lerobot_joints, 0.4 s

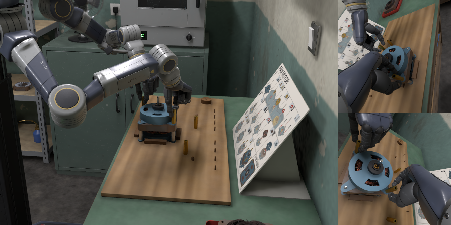R joints 28 58 -63 76 71 -74 -35, 545 -54 124, 0 -1 -100, 34 94 -1, 7, tips 14 31 124, 16 63 125, 6 43 68, -10 41 60, -21 40 54. L joints 47 55 -86 112 52 -69 9, 429 52 125, 0 0 -100, -64 77 0, 8, tips 15 -30 124, 16 -63 125, 7 -44 68, -10 -41 61, -21 -39 55. Torso joints 645. Base. Camera 635 -1277 643, -8 92 -39, 100 9 2
{"right_j1.pos": 27.7, "right_j2.pos": 57.8, "right_j3.pos": -62.7, "right_j4.pos": 76.0, "right_j5.pos": 71.3, "right_j6.pos": -74.1, "right_j7.pos": -35.1, "right_grip.pos": 7, "right_thumb_x.pos": 14.5, "right_thumb_y.pos": 31.3, "right_thumb_z.pos": 123.6, "right_index_x.pos": 15.7, "right_index_y.pos": 62.7, "right_index_z.pos": 125.2, "right_middle_x.pos": 6.2, "right_middle_y.pos": 43.5, "right_middle_z.pos": 67.5, "right_ring_x.pos": -10.3, "right_ring_y.pos": 41.1, "right_ring_z.pos": 59.6, "right_little_x.pos": -21.4, "right_little_y.pos": 39.9, "right_little_z.pos": 54.2, "left_j1.pos": 46.6, "left_j2.pos": 55.3, "left_j3.pos": -85.8, "left_j4.pos": 111.6, "left_j5.pos": 52.3, "left_j6.pos": -69.1, "left_j7.pos": 9.3, "left_grip.pos": 9, "left_thumb_x.pos": 14.9, "left_thumb_y.pos": -30.4, "left_thumb_z.pos": 124.2, "left_index_x.pos": 15.8, "left_index_y.pos": -63.3, "left_index_z.pos": 125.3, "left_middle_x.pos": 6.7, "left_middle_y.pos": -43.9, "left_middle_z.pos": 68.0, "left_ring_x.pos": -9.7, "left_ring_y.pos": -41.1, "left_ring_z.pos": 60.9, "left_little_x.pos": -21.4, "left_little_y.pos": -39.5, "left_little_z.pos": 55.3, "t1.pos": 644.7, "forward.pos": 0.0, "left.pos": 0.0, "turn_left.pos": 0.0}

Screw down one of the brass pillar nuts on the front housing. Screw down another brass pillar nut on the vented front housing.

{"right_j1.pos": 11.8, "right_j2.pos": 69.3, "right_j3.pos": -59.2, "right_j4.pos": 43.8, "right_j5.pos": 90.3, "right_j6.pos": -96.3, "right_j7.pos": -91.1, "right_grip.pos": 2, "right_thumb_x.pos": 15.4, "right_thumb_y.pos": 34.9, "right_thumb_z.pos": 123.9, "right_index_x.pos": 15.5, "right_index_y.pos": 59.8, "right_index_z.pos": 125.2, "right_middle_x.pos": 6.2, "right_middle_y.pos": 43.3, "right_middle_z.pos": 74.1, "right_ring_x.pos": -10.3, "right_ring_y.pos": 40.0, "right_ring_z.pos": 66.2, "right_little_x.pos": -21.6, "right_little_y.pos": 38.9, "right_little_z.pos": 59.7, "left_j1.pos": 29.5, "left_j2.pos": 46.2, "left_j3.pos": -81.8, "left_j4.pos": 115.5, "left_j5.pos": 15.1, "left_j6.pos": -99.1, "left_j7.pos": 63.4, "left_grip.pos": 2, "left_thumb_x.pos": 14.9, "left_thumb_y.pos": -34.4, "left_thumb_z.pos": 124.2, "left_index_x.pos": 15.6, "left_index_y.pos": -59.6, "left_index_z.pos": 125.3, "left_middle_x.pos": 5.7, "left_middle_y.pos": -43.5, "left_middle_z.pos": 74.2, "left_ring_x.pos": -9.8, "left_ring_y.pos": -40.1, "left_ring_z.pos": 66.1, "left_little_x.pos": -20.7, "left_little_y.pos": -38.6, "left_little_z.pos": 59.5, "t1.pos": 644.7, "forward.pos": 0.0, "left.pos": -0.1, "turn_left.pos": 0.0}
